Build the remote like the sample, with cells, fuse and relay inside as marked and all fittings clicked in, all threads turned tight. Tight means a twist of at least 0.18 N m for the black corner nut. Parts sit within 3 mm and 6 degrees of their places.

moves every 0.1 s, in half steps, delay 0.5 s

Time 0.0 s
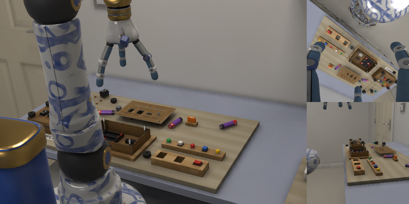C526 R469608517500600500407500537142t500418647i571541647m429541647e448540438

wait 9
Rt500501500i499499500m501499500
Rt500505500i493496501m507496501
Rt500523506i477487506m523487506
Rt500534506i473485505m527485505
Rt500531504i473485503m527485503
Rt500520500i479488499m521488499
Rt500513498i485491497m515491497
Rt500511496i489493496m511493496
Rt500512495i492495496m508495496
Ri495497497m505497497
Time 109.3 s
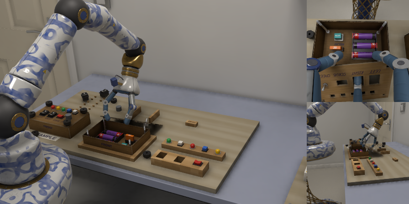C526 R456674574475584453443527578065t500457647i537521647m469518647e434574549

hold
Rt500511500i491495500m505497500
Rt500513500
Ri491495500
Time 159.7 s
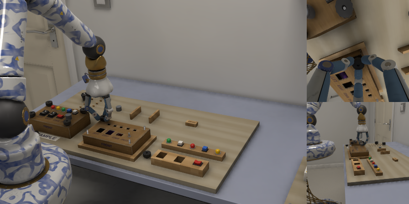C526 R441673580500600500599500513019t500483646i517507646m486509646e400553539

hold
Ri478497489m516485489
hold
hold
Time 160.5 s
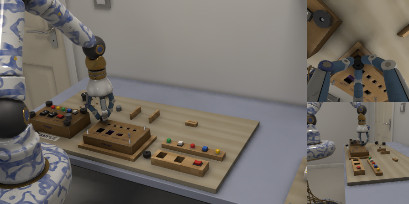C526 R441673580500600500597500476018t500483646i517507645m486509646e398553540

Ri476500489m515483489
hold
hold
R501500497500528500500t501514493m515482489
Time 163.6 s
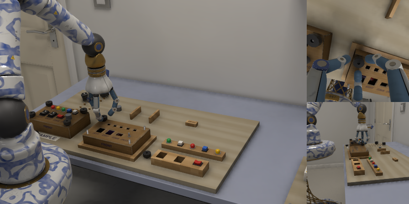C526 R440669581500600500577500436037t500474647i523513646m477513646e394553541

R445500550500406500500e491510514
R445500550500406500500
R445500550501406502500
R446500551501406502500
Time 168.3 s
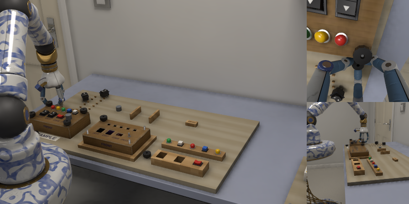C526 R390682625501600500435501576020t500482646i516509646m485509646e391570560

R533434442498456501500
R543450427498444501500
R551468416498436501500
R553482408498430501500
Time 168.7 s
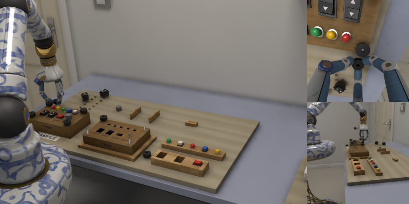C526 R390673624501600500433501574020t500482646i516509646m484509646e392566556

R555492403497426499500
R558498401497424499500
R559500403497426499500
R558500401498426501500
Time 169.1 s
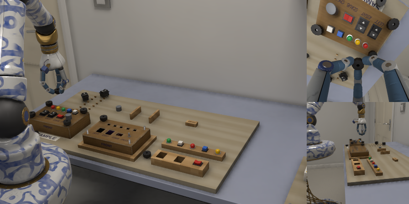C526 R397659613501600501413500550020t500483646i516509646m484509646e397554542

R557498402498424501500
R558502404497424499500
R558508404497426499500
R546522424497442499500i491494495
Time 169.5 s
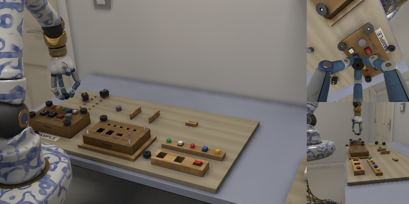C526 R408656595500600501400500505020t500483646i516509646m484509646e402546526

R527544456497466499500
R511544483499484498500
hold
R499502498500500500500
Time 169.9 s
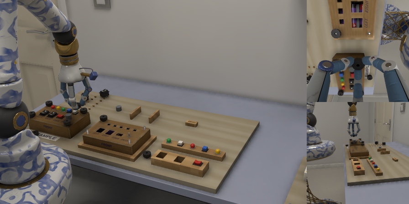C526 R421656573500600501414500450020t500483646i516509646m484509646e401542511

R500500500
hold
R500508500502500499500
R500520500505500497500
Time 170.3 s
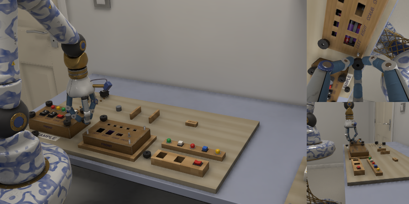C526 R429664560500600500438500422020t500482646i516509646m484509646e403542510

R502526499504500495500
R502522499
R500518500
R500518500t500509496i493493497m507493496
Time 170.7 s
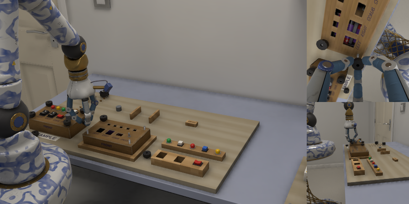C526 R429664560500600500438500422020t500482646i516509646m484509646e403542510

R500514500
hold
R500502500
Rm506492497
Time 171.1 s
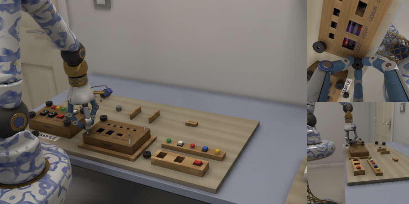C526 R429669559502600502438503422019t500482647i515509645m485510645e405543513

hold
R500494500
R500484500
R500478500i494493496
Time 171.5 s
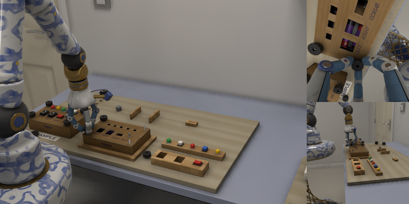C526 R429672559502600502438503422019t500482647i515509646m486510645e406544515

R501476502
R500476500
R500476500
R500482500t500510495i495493497m506493496
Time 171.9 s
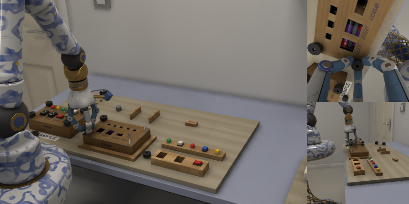C526 R429672559502600502438503422019t500482647i515509646m485509646e406543514

hold
R502498499
hold
hold
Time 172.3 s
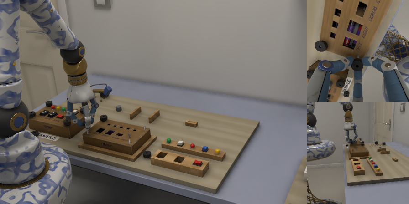C526 R429667560502600503438503422019t500481647i515509645m485509646e403542511

R500516500
R499530498497500499500i495493497m505493497
R499530498
R500522500
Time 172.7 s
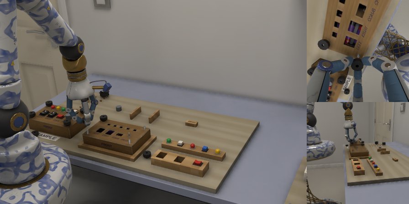C526 R429664560502600503438503422019t500481646i515509646m485509646e402542509

R500520500
R500518500
R499514498
Ri496494497m503494498
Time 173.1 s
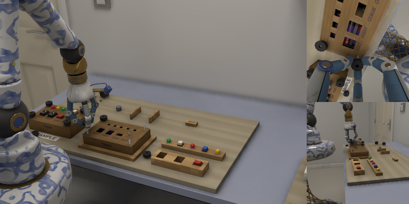C526 R429668559502600502438503422019t500481646i515509646m485509646e404542512

hold
hold
R501500502500548500500
R501500502501594502500t500508497i498496499m501497499
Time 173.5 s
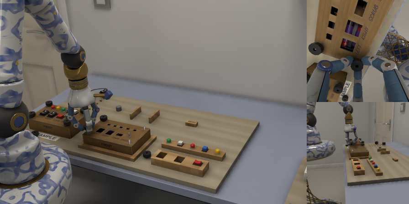C526 R429671559503600501438503422019t500481646i515508645m486508645e406543515

R501500502503610501500m502496499
R501500502503612501500t500510496i496494498m503495498
R501500502502612504500t500511495i494493496m505495497
R501500502502610504500i492492496m506496497e488502511
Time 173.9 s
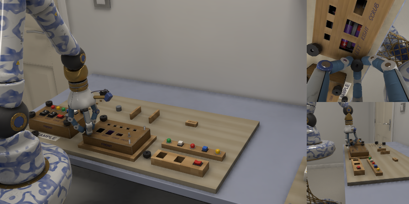C526 R429673559502600501438503422019t500481646i516508645m485507645e407544515

R501500502501610502500t500509496i491492495m506497497
R500500500501612502500m506497497
R502500499501612502500
R502500499501610502500
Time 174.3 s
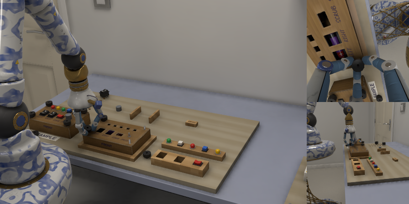C526 R429673559503600501401503487020t500482646i517509646m484506646e405544517

R503502501501610502500
R503502501501612502500
R501500502500612500500
R501500502500612500500
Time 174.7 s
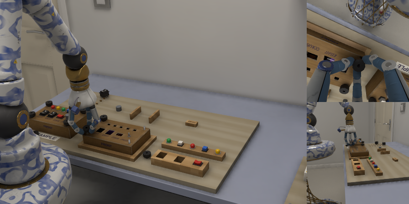C526 R430673560501600500425500566019t500483645i518509646m485507645e403544519

R503500501500610500500
R503500501500610500500t500508497i488493494m505498498
R501500502500612500500
R501500502500612500500
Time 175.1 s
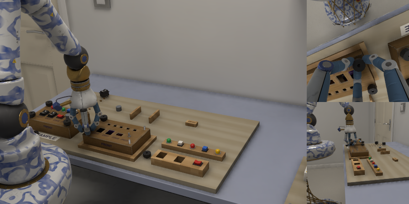C526 R430673559500600500499500600019t500484645i519508646m486507645e402544520

R503500501500610500500e482504512
R503502501500610500500t501508496i488494494m506499497
R503502501502612499500
R504500500501612497500
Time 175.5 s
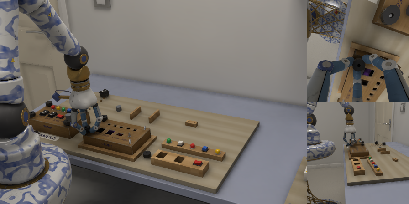C526 R430673559500600500566500575019t500483645i519508646m486507645e399545522

R504500500499610498500
R504500500500612500500
R504500498500612500500t501508497m507500498
R504502498498610501500e469510523
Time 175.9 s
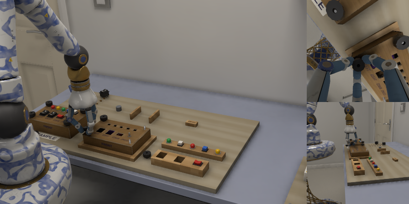C526 R429673559499600500599501489019t500483646i518508646m485507646e396545524

R504502498498610501500
R504502498499604498500
R503500496499564498500m509501497
R501500497500522500500t501507497i489492494
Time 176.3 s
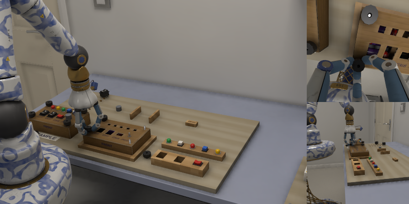C526 R429673560500600500558501418019t500483645i517508646m484506646e392546526

Ri491492495
hold
hold
R503500496498504501500t500503499i495496498m505500499
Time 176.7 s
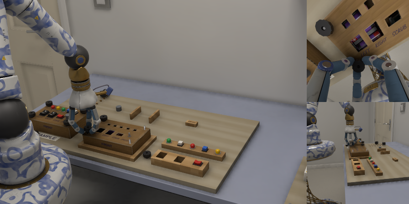C526 R430673560499600500489500401019t500483645i516509646m484507646e385549531

R503500496498510501500t500499500i499500500m500499500
Ri501501500m499500500
R502498499500494500500t500499500m499501500
R502490499500452500500t500498500i502501500m499502500
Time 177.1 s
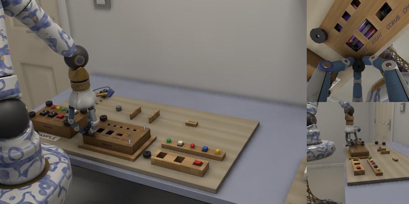C526 R430673560500600501470501405019t500484645i517509646m484508646e385549531

R499484498500410500500t500498500i503501500m499502500
R499488498500392500500t500496500i503502500m497503500
R500494500500388500500
R501496502500388500500t500497500i501501500
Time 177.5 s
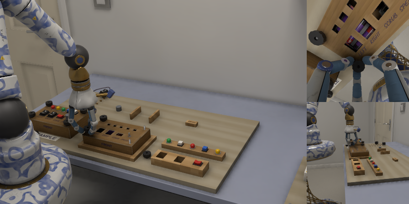C526 R430673560500600500465500406022t500482646i517510646m482507647e384549532

R500498500502390499500t500498500i501500500m498502499
R500500500502390499500t500498501m499502500
R500500500500388500500i501500500
R500500500500388500500
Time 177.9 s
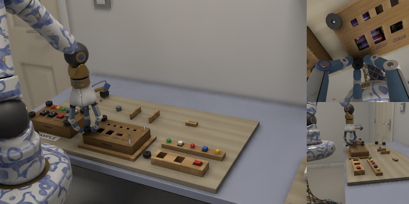C526 R430671559500600500510500400026t500480646i519511646m481509647e389546526

R502500499500388500500t500499500
R502498499500388500500
R500498500500390500500
R500500500500390500500
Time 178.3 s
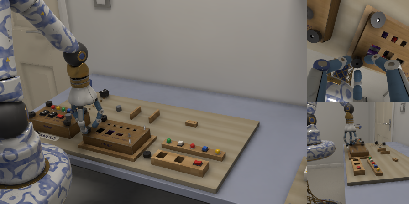C526 R430670559500600500587500450033t500476646i521512646m478512646e394545522

R500500500500388500500
R500500500498388501500
R500500500498390501500
R500500500500390500500
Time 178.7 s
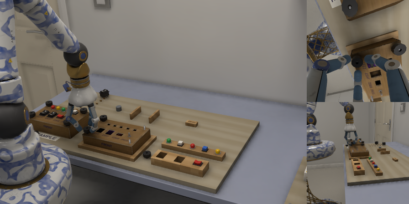C526 R430670559500600500594500533034t500475647i522512646m478513647e397544520

R500500500500388500500
R500500500500388500500
R500500500500388500500
R500498500500388500500
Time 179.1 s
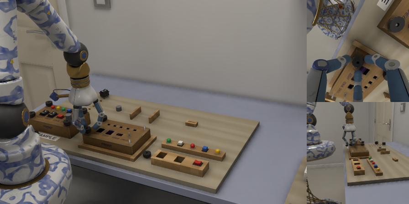C526 R430670559500600500548500588035t500474647i522512646m478513647e399544518

R500498500500388500500
R500500500500388500500
R500500500500390500500
R500502500500390500500
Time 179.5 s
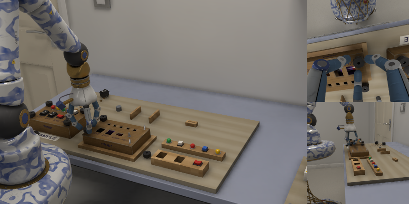C526 R430670559500600500456500590035t500474647i522512646m478513647e401544517

R500506500500388500500
R500508500500388500500e506500506
R500506500500396500500e503500505
R500502500500436500500
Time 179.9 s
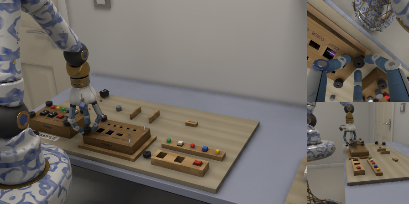C526 R430670559500600500404500526035t500474647i522512646m478513647e403544516

R502500499500478500500
hold
hold
Rt500503500i498499500m503498500
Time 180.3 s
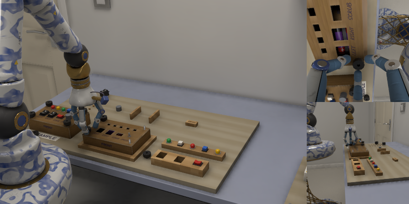C526 R430671559500600500416500445035t500474647i522512646m478513647e405544517

Rt500505500i496498500m505497500
R497500499
Rt500505500i496498500m505497499
Rt500505500i496498500m500500499
